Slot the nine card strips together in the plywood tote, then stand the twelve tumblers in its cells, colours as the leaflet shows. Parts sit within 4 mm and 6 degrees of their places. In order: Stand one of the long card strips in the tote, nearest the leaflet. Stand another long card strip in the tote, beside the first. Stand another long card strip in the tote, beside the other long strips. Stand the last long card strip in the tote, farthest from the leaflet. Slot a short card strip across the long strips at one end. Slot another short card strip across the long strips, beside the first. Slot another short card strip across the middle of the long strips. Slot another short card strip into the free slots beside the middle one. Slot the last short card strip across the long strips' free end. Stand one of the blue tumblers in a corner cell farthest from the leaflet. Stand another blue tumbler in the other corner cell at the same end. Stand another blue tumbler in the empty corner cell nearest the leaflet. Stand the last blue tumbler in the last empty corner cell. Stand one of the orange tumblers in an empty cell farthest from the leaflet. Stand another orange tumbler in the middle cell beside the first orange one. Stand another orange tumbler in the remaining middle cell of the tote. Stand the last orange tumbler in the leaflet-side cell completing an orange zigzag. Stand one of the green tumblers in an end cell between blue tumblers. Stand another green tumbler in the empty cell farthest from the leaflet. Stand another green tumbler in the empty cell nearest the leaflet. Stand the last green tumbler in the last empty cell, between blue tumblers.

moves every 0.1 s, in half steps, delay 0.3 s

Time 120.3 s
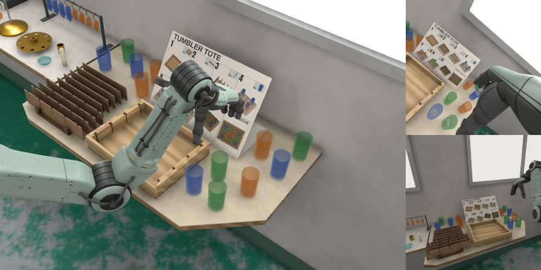C545 R512703467500600500559500580115t519487648i527625649m505626650r484626645e449713422

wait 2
Ri501500500m501500500r500488501
Ri502500500m502500500r500451492
Ri503500500m502500500r502431465
Rm502500500r503443438
Rr504475447
hold
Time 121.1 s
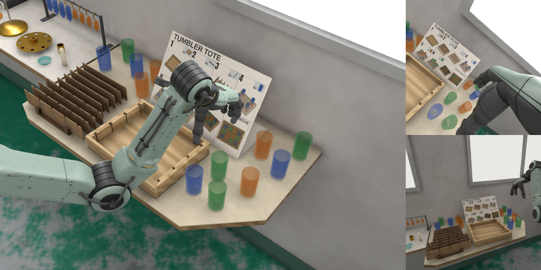C545 R512703467500600500559500580115t519487648i529625649m507626650r483588642e449713422

Rr500500492
hold
R500496500
R500488500e500488500
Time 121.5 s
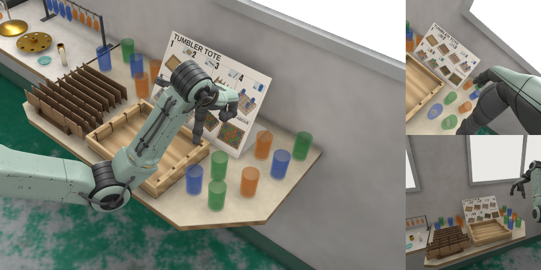C545 R512703467500600500559500580115t519487647i530625649m508626650r487548580e449713422

R500476500e500476500
R500464500e500466500
R498456501e502458501
R498452501e502456501
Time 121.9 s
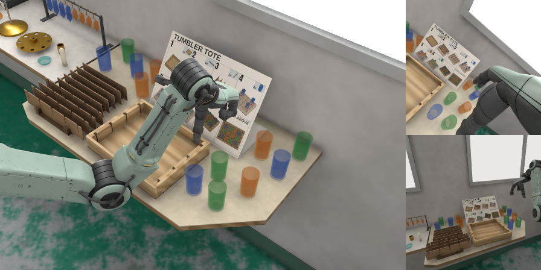C545 R512700467500600500559500580115t519487647i530625649m508626650r487548580e449710422

R500456500e502458501
R500462500e500462500
R500464500e500462500
R500460500e500460500
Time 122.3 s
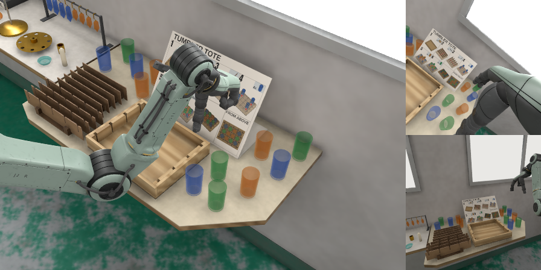C545 R512690467500600500559500580115t519487647i530625649m508626650r487548580e449701422

R500458500e500460500
R500462500e500462500
R500466500e498466499
R500464500e498464499
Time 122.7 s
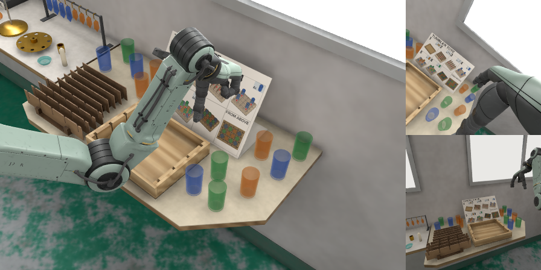C545 R512681467500600500559500580115t519487647i530625649m508626650r487548580e449692422

R500458500e500460500
R500460500e500460500
R498462501e500462500
R498464501e500464500
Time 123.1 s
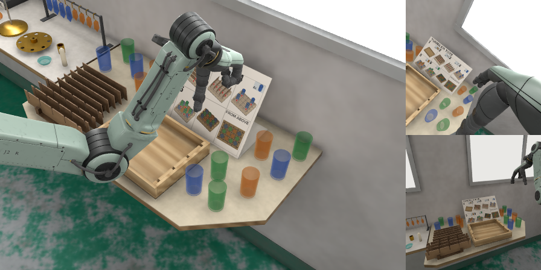C545 R512672467500600500559500580115t519487647i530625649m508626650r487548580e449683422

R500464500e500464500
R500464500e499464498
R500470500e495468497
R500482500e495478497
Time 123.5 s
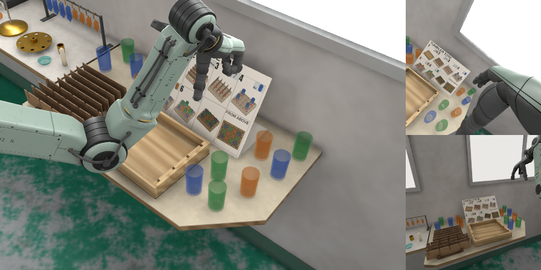C545 R512664467500600500559500580115t519487647i530625649m508626650r487548580e449675422

hold
hold
R500498500
hold
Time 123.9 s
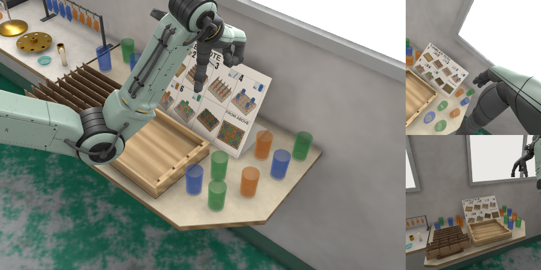C545 R512660467500600500559500580115t519487647i530625649m508626650r487548580e449670422

hold
hold
B501500505
B504500513
B506500522
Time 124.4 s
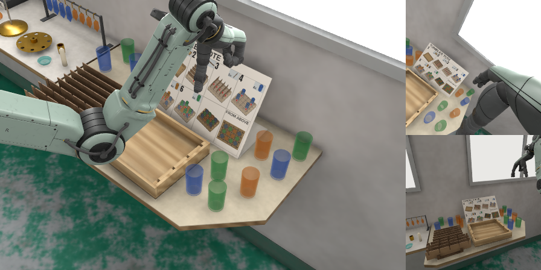C545 R512660467500600500559500580115t519487647i530625649m508626650r487548580e449670422

B508500531
R497500505 B511500538
B513500545
R499500502 B514501551
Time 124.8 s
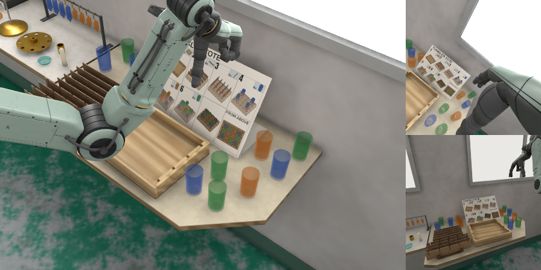C545 R509659476500600500555500583115t519487647i530625649m508626650r487548580e447670429

B515501556
R499500502 B517501558
B518501562
B518501564
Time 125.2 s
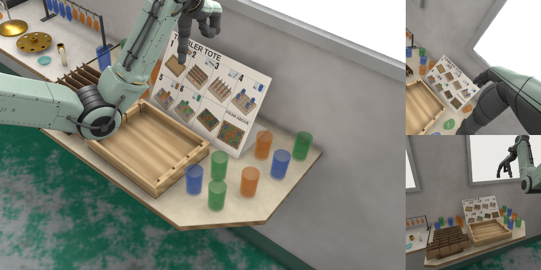C545 R497660498500600500545500589115t519487647i530625649m508626650r487548580e443670443

B518501564
B518501563
B517501562
B516501558
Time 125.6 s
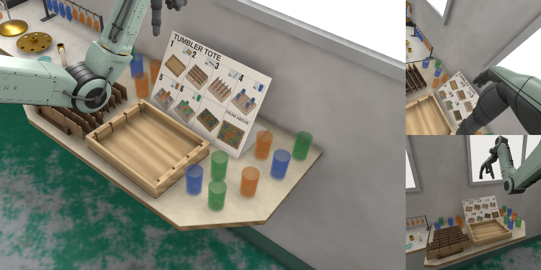C545 R473660534500600500524500597115t519487647i530625649m508626650r487548580e430670470

B515501553
B514501548
B512501543
B510501536
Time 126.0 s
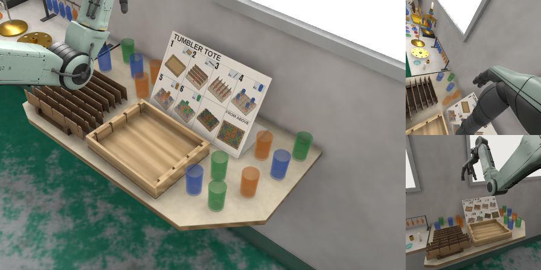C545 R445660559500600500506500600115t519487647i530625649m508626650r487548580e415670488

R501498498 B508501527
B506500519
B503500511
R503500497
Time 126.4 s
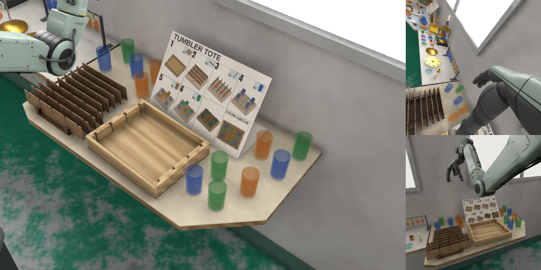C545 R424660573500600500493500600115t519487647i530625649m508626650r487548580e405670498

hold
R501498498
hold
hold
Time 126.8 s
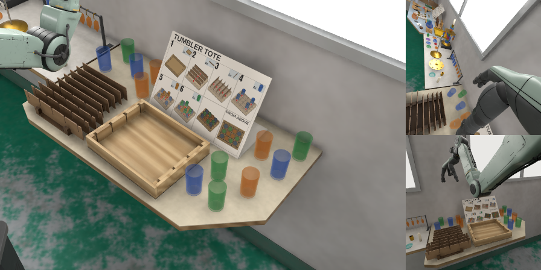C545 R420660575500600500490500600115t519487647i530625649m508626650r487548580e403670499

R494518500500504500500t500501500i500497501m500499500
R487534497502508499500t500504501i500493501m500496500
R484542494502510499500t500507501i500490501m500492500
R482544495502510499500t500509501i500490500m500490500
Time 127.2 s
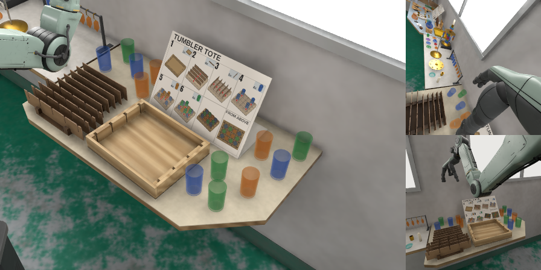C545 R420660575500600500491500600115t519487647i530625649m508626650r487548580e402671498

R482548497502512499500t500510500i500491499m500490500
R481552497502512499500t500510500i500490500m500490500
R480556495502512499500t500511500i500490500m500489500
R480556495501512498500t500511500i500490500m500489500
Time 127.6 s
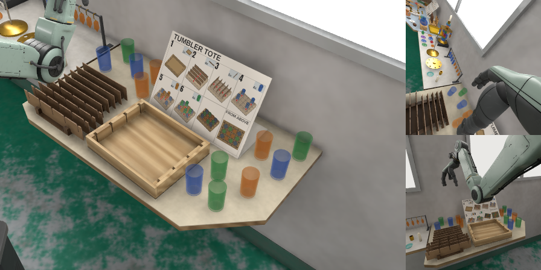C545 R416669574500600501499499600098t520496649i530612650m508616650r487548580e397680493

R480554495502512499500t500511500i500490500m500489500
R480554495504512499500t500510500i500490500m500490500
R480556495504514499500t500510500i500489500m500490500
R480556495502514499500t500509500i500489500m500490500
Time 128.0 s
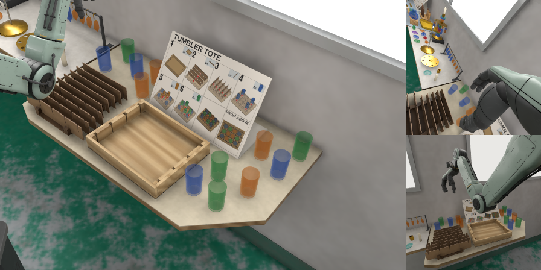C545 R412682573501600503508497600071t520510649i530599650m508602650r487548580e390689486

R480556495502512499500t500509500i500489500m500489500
R480556495502512499500t500510500i500490500m500489500
R478554496502512499500t500510500i500490500m500489500
R480554495501514498500t500510500i500494500m500489500
